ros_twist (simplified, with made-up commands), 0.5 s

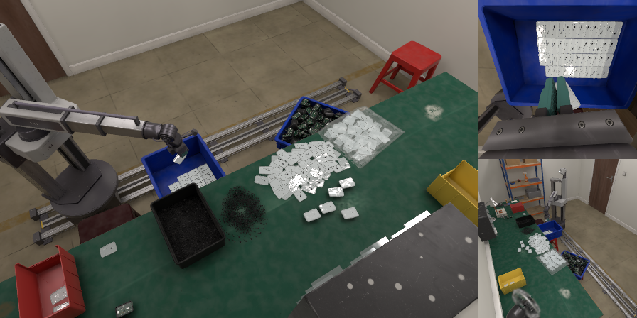R 759 209 765, 8 18 -98, 91 -41 0, 5. Base. Camera 1395 -438 1917, -26 51 -82, 91 42 -3

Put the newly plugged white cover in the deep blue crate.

twist: {linear: {x: 0.000, y: 0.000, z: -0.101}, angular: {x: 0.00, y: 0.00, z: 0.00}}
gripper: {position: 0.000}
cmd_vel: {linear: {x: 0.000, y: 0.000}, angular: {z: 0.000}}
